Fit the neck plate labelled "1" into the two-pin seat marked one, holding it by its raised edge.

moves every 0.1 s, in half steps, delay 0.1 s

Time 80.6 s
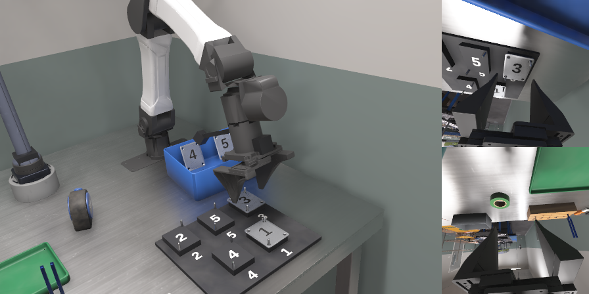C527 R373590342544577454571502571075 L503609416522595477580495560067

L490502510
L494502508
L498498502
L502496500
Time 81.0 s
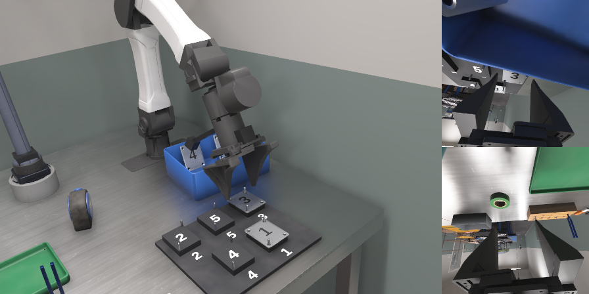C527 R373590342544577454571502571075 L500610420530590467580495560067

hold
hold
L506498492490496492497
L508502488488496490495
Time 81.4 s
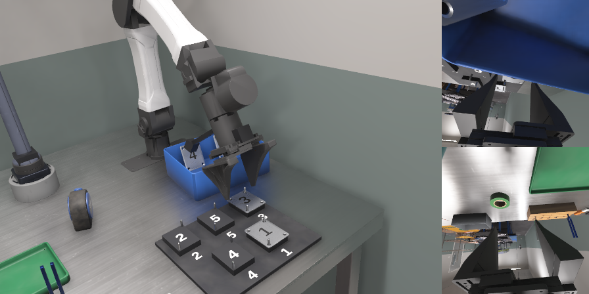C527 R373590342544577454571502571075 L500611420532588464580495560067

L506518490492496494500
L501532496497498497500
L502534498500498498500
L498534498502498500500
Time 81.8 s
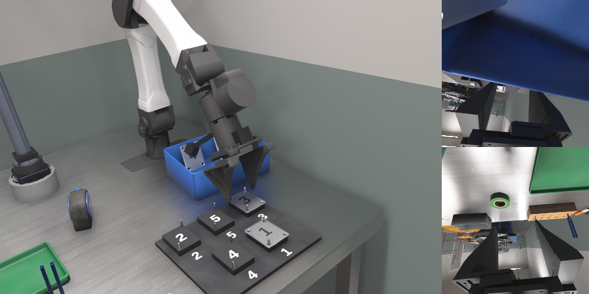C527 R373590342544577454571502571075 L501612419534586462579496561062

L494530499503500503500
L490524500501500504500
L491516498499500504500
hold
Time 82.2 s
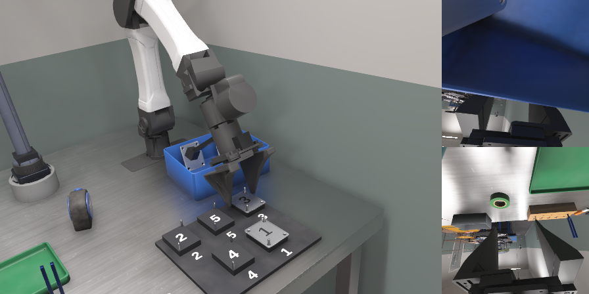C527 R373590342544577454571502571075 L500615419533587463579496561062

hold
hold
L495512495498500502500
L496510493496500501500
hold
L497510495498500502500
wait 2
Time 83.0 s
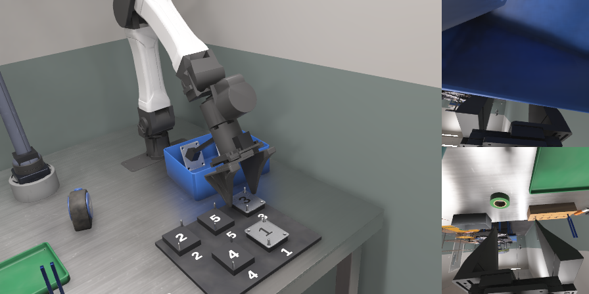C527 R373590342544577454571502571075 L501614418534586461579496561062

L494512499498500502479
hold
hold
hold
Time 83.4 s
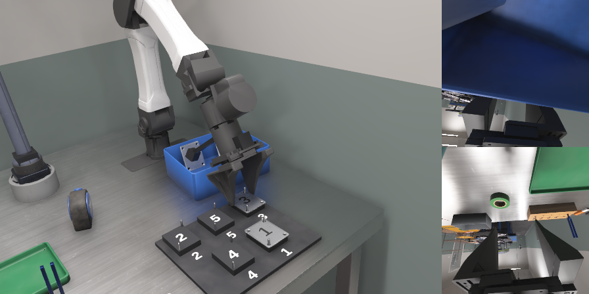C527 R373590342544577454571502571075 L501614419534586461579496561050

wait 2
L494500499
L494480501
L496464499496500501500
L496454493494500499500
L495446495496500501500
L490444500498500502500
L489446505501500504500
L488446503
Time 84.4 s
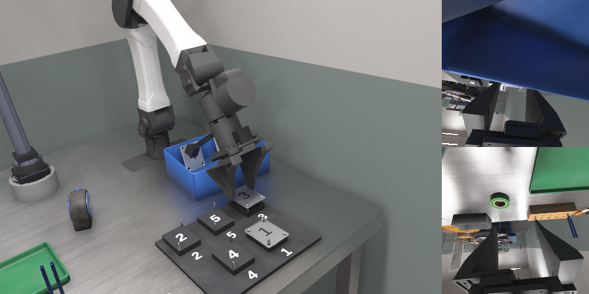C527 R373590342544577454571502571075 L501611419534585461579496561050

L491446498498500502500
L498444490494500499500
L503446485491500496500
hold
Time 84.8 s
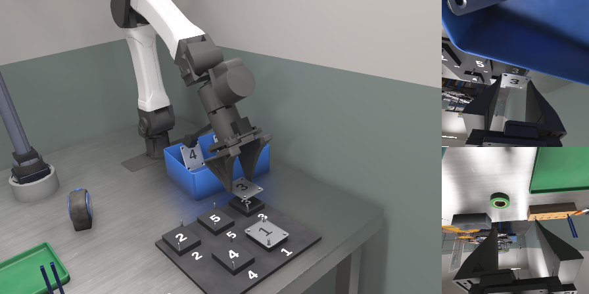C527 R373590342544577454571502571075 L500607419533587463579496561050

L501464485
hold
hold
L492480512518520498500
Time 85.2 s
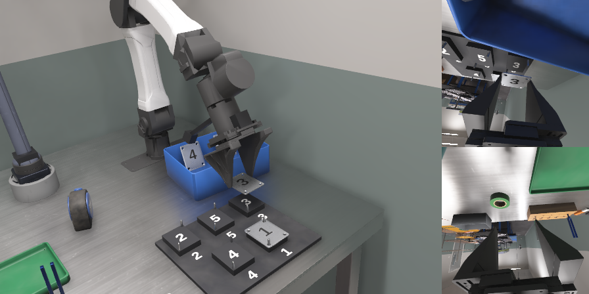C527 R373590342544577454571502571075 L500604419534586462579496561050

L487480534540540497500
L482470549555558498500
L483464559566570500500
L490460572571574498500
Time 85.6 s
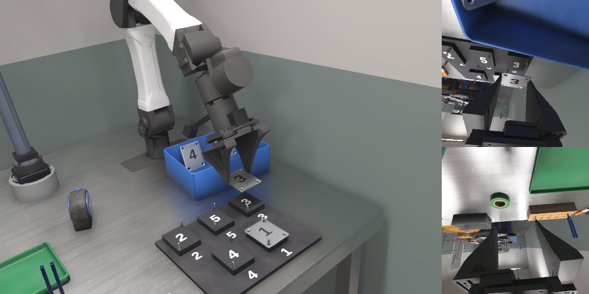C527 R373590342544577454571502571075 L499602420531588465584492554050

L498454580573576496500
L500450582569574495500
L502446580562574494500
L504440581559574489500
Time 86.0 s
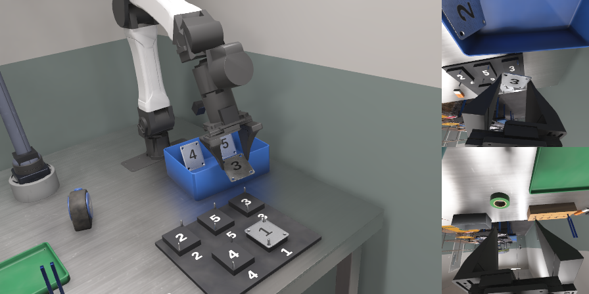C527 R373590342544577454571502571075 L499597426526594478594481528050

L508434582558574485500
L512436581554576484500
L516438578552574484500
L517450582552572484500
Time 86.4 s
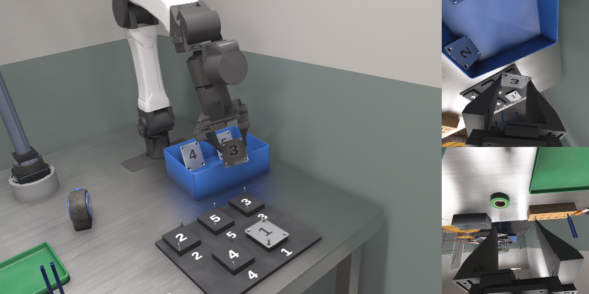C527 R373590342544577454571502571075 L499592436524597496597475491050

L515468587558570485500
L517488586562570484500
L517502584564572484500
L523506567558570483500
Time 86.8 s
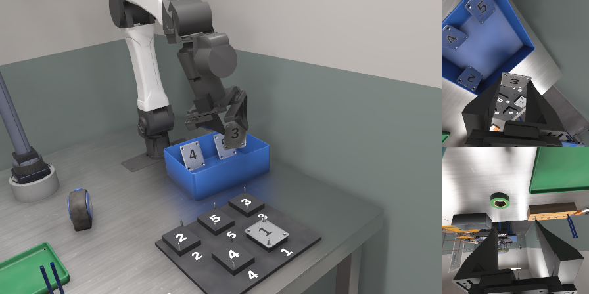C527 R373590342544577454571502571075 L500587445531595506588474461050

L531506548549568481500
L534520542545566482500
L534540540547564483500
L528554535544556484500
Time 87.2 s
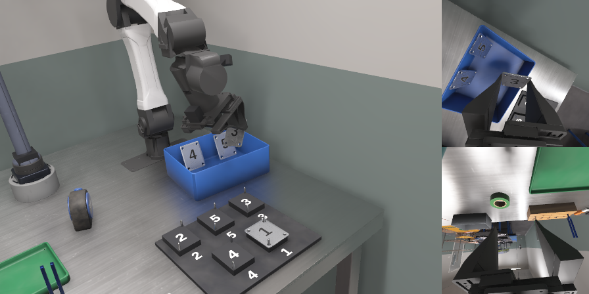C527 R373590342544577454571502571075 L502589454538591519573484434050

L525558529538548487500
L519554518531538491500
L516544509525528492500
L513530503517520494500
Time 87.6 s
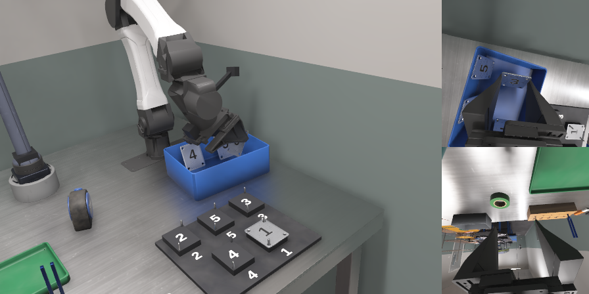C527 R373590342544577454571502571075 L503599460543586528557498418050

L511520502513514495500
hold
L506506501
hold
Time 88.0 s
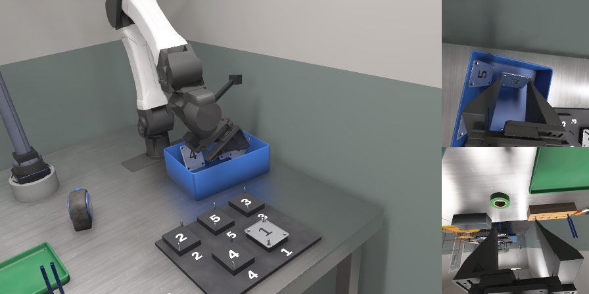C527 R373590342544577454571502571075 L503603461546584529551502414050

hold
L517502502506504490500
L527504502507504484500
L532508507508504482500
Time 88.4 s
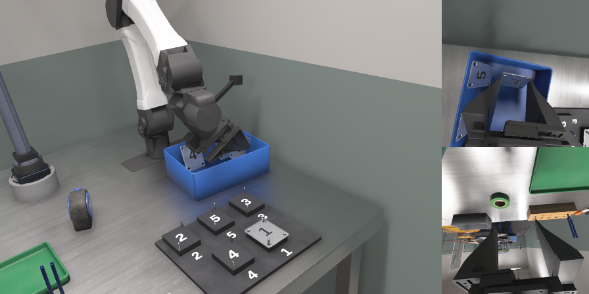C527 R373590342544577454571502571075 L504603461546584529551502414050

L531514511511502483500
L526516517511502487500
L520516518512500489500
L514514515511500493500
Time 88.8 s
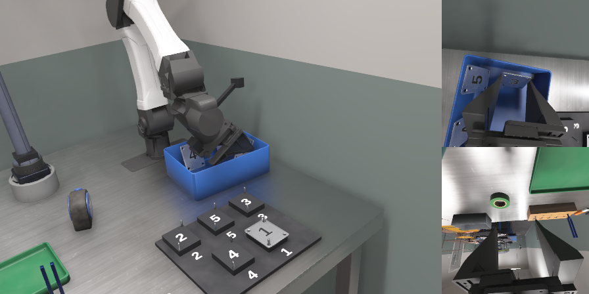C527 R373590342544577454571502571075 L506604462550581531550502413050

L509512514
hold
L506504509507502496500
hold
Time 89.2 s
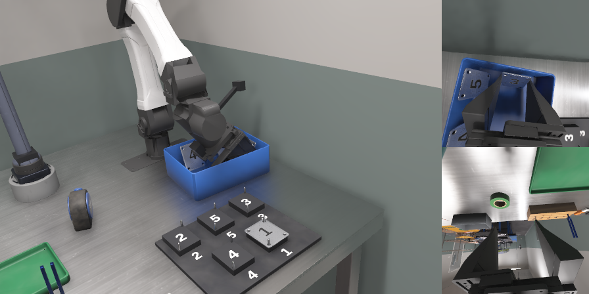C527 R373590342544577454571502571075 L507606463551579533550503414050

hold
L508498506507500494500
L508494508
L508494510509498494500
L509494512
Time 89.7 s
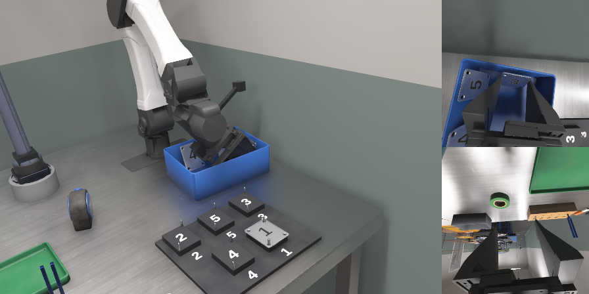C527 R373590342544577454571502571075 L507607463552579533550504413050

L509494514
L509494512507496494500
hold
L506496509505498495500
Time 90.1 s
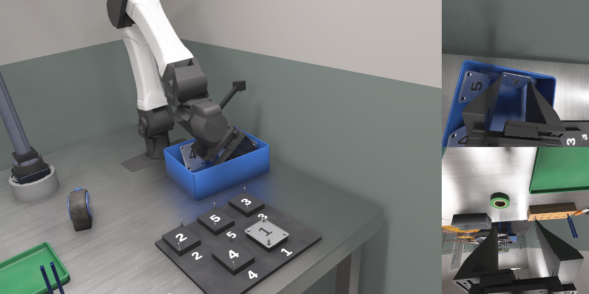C527 R373590342544577454571502571075 L508606464552578534551504414050

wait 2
L506494509
L506492509505498493500
hold
L507492511
L506492509
L506494509505500495510
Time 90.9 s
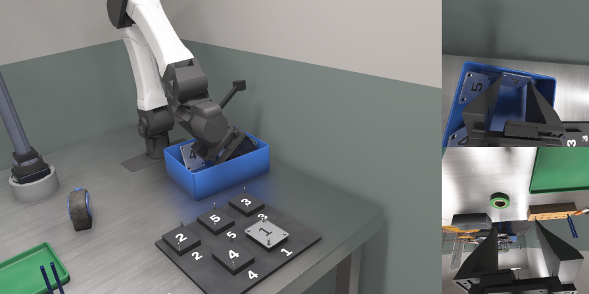C527 R373590342544577454571502571075 L508606464552578535551504414050

L504496507503500495509
L504496507503500497500
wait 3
L497484503501498496500
L488470501501496496500
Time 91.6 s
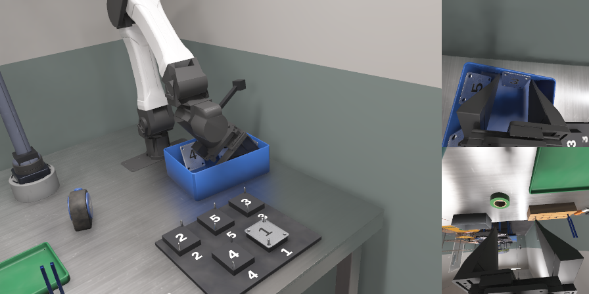C527 R373590342544577454571502571075 L508606464553577535551505414059

L478454503504494499500
L471440507508494500503
L464422506511494502500
L459412507513496501506
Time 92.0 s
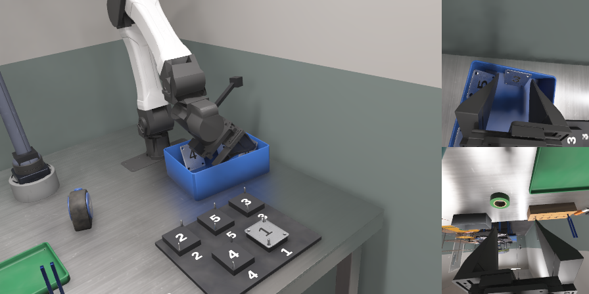C527 R373590342544577454571502571075 L506603464552577537551506414062

L457396499509498504500
L464380486505498503507
L477376472498498500500
L492386463494498499500
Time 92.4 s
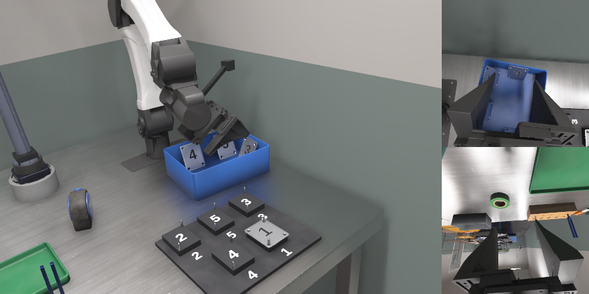C527 R373590342544577454571502571075 L502591461552577538550509414075

L496410466494498499500
L498438474494498501500
L498464484
hold
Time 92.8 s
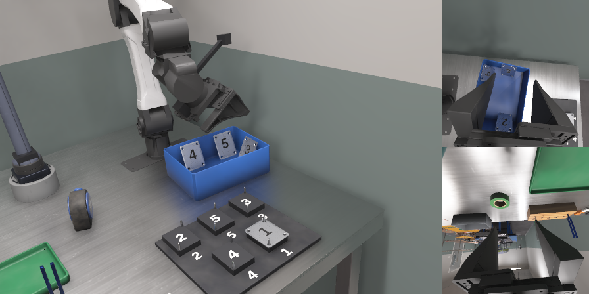C527 R373590342544577454571502571075 L502578456554577534551503414075

hold
hold
L495498495
hold
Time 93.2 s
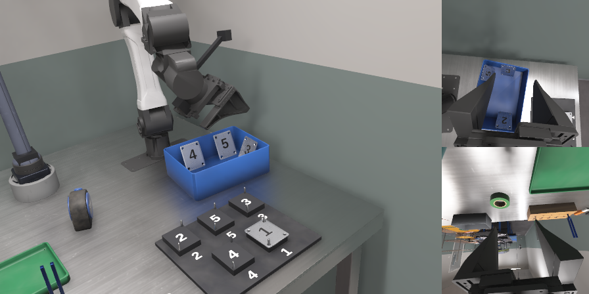C527 R373590342544577454571502571075 L502576456553577535551504414075

hold
hold
hold
hold
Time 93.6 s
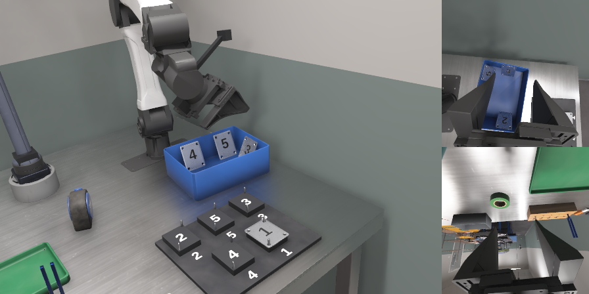C527 R373590342544577454571502571075 L502576456553577535551504414075

hold
hold
hold
hold
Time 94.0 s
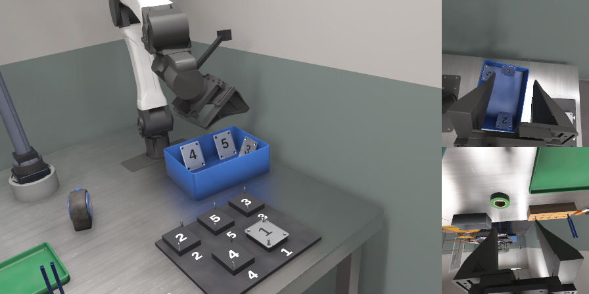C527 R373590342544577454571502571075 L502576456553577535551504414075

done
